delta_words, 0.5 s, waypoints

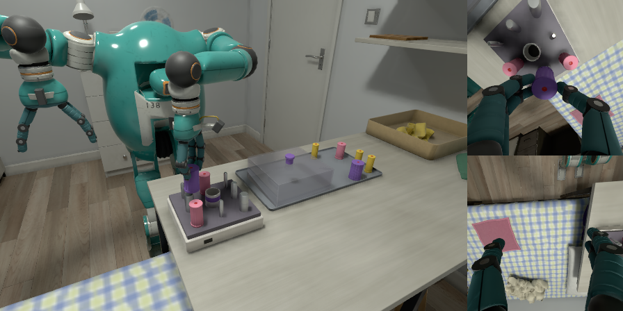R -420 276 601, 0 100 0, 91 0 42, 126, tips 0 -75 146, 12 74 147, -12 74 147. L -102 338 574, 0 100 0, -22 0 -98, 32, tips 0 25 145, 12 -24 146, -12 -24 146. Base. Camera 1310, 0 46 89, 100 0 0

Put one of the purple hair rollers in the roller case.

R right 0 L left 10 down 6 near 6 tipaway 0 close 15t500489497i500509498m500508498 B500500500
